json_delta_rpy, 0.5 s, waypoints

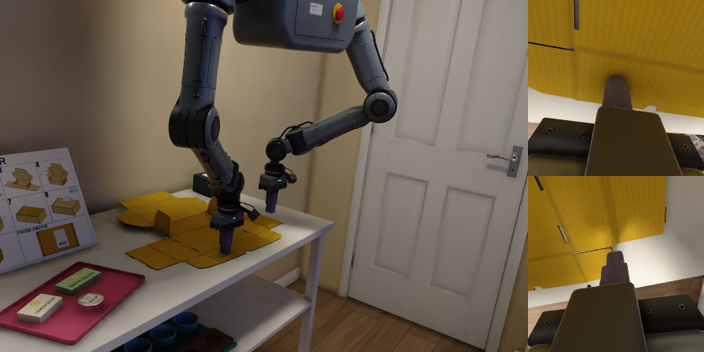R 185 -223 74, 0 0 -100, 1 -100 0, 0. L 138 39 15, 0 0 -100, 1 -100 0, 0. Base. Camera -756 1009 610, 60 -75 -26, -76 -64 9

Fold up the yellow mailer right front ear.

{"right": {"position": {"x": -44.0, "y": -7.0, "z": -59.4}, "rotation": {"roll": -0.2, "pitch": 0.4, "yaw": 0.0}}, "left": {"position": {"x": -0.4, "y": 1.0, "z": -3.2}, "rotation": {"roll": 0.1, "pitch": 0.1, "yaw": 0.0}}, "base": {"forward": 0.0, "left": -0.1, "turn_left": 0.0}}
